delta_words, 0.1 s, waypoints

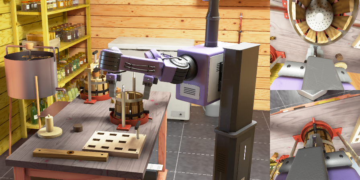R 60 577 1826, -14 99 3, -19 0 -98, 11. L -117 577 1861, -3 100 2, -19 1 -98, 11. Base. Camera 712, 0 28 96, 100 0 0

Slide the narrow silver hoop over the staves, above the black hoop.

R down 17 tipaway 0 close 11 L right 1 down 15 tipaway 0 close 11 B500500500
